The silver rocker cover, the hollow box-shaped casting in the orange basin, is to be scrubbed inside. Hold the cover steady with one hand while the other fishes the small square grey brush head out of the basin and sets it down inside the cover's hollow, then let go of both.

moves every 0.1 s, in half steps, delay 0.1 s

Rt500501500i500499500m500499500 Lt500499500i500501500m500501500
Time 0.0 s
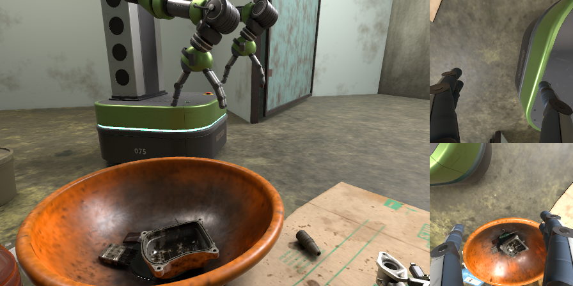C517 R487527436500600500596500474126t500425646i512574647m488574647e441441482 L527515503500600500404500526126t500575645i512426647m488426647e492440565

R504498489498506499500 L505500491496492499500t500491500i500509500m500509500
R514498471499514497500t500508503i500494502m500494502 L512504477489478496500t500488500i500512500m500512500
R522498446497524495500t500503500i500497500m500497500 L520506465482468496500t500489500i500511500m500511500
R529498425496530492500t500507502i500495502m500495502 L524506460480462496500t500489500i500511500m500511500
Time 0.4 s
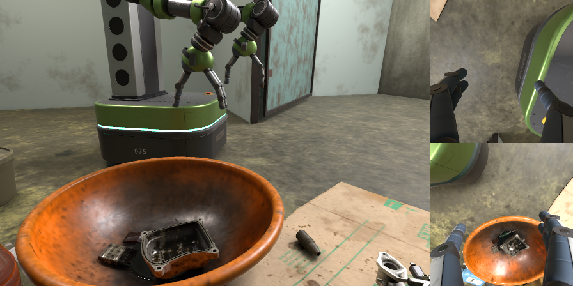C517 R489527432501600499595499467122t500430647i512569648m488569648e444442480 L528516500502600496401502517109t500564646i512438647m488438647e492440565

R528496408494536492500t500514503i500489503m500489503 L526502460480458497500t500489500i500511500m500511500
R525492401494538492500t500501500i500499500m500499500 L528500461480458497500t500489500i500511500m500511500
R516488394494540494500t500504500i500496500m500496500 L530498461479458499500t500489500i500511500m500511500
R511486392492540493500t500495498i500505498m500505498 L531496464479458499500t500489500i500511500m500511500
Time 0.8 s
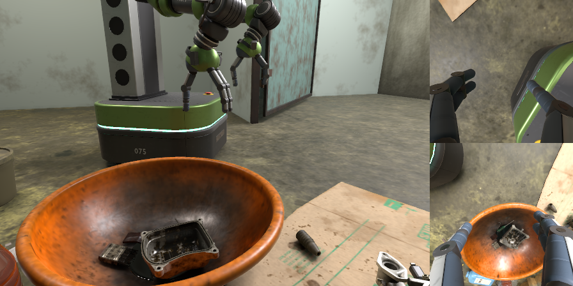C517 R494526416505600496585494448111t500436648i512564649m488564649e453442472 L533516493505599485400504492082t500550646i512451647m488451647e493440566

R503482389492540493500t500503500i500499500m500499500 L530494466481456500500t500489500i500511500m500511500
R496480387492540493500t500493498i500505498m500505498 L532492468481456500500t500489500i500512500m500512500
R487476386494540494500t500493498 L534490469482456503500t500489500i500512500m500512500
R480474388494538494500 L535490472482456504500t500488500i500512500m500512500
